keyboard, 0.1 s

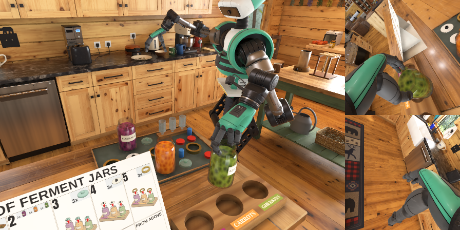R -100 275 1423, 1 100 0, -100 1 5, 96, tips 15 -12 123, 21 106 124, 4 106 125, -13 107 122, -28 104 102. L 166 391 561, -1 100 0, 81 1 59, 58, tips 15 -10 125, 24 -83 125, 6 -83 125, -10 -42 56, -22 -42 51. Base. Camera 1547, 0 46 89, 100 -1 0

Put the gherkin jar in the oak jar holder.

L> d23 f1 w2 q1 x15
